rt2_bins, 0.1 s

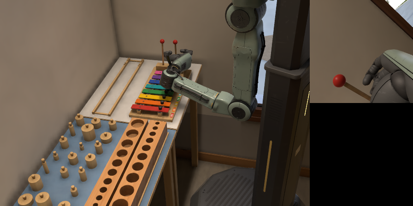R 534 -168 869, 86 -51 -6, -52 -85 -12, 25, tips 22 25 129, 22 87 130, 8 52 89, -13 49 79. Base. Camera -510 1148 1814, 54 -59 -60, -77 -63 -8

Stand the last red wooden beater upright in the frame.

0 124 131 128 128 128 128 200 128 128 128 128 128 128 128 128 128 128 128 128 128 128 128
